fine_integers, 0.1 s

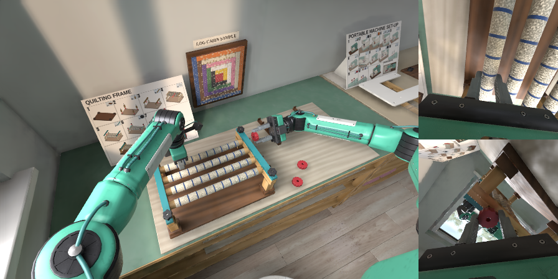R 587 -371 117, 34 94 0, -54 19 -82, 38. L 696 -63 118, 0 0 -100, -94 34 0, 24. Base. Camera 296 112 709, 52 -42 -75, -67 -74 -5
58659,-37080,11731,-14022,7235,2074,3793,69595,-6348,11773,-18088,25645,0,2413,0,0,0

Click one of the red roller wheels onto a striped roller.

58868,-36216,11646,-13971,7207,2022,2845,69597,-6364,11781,-18092,25638,-3,22,-2,-2,2
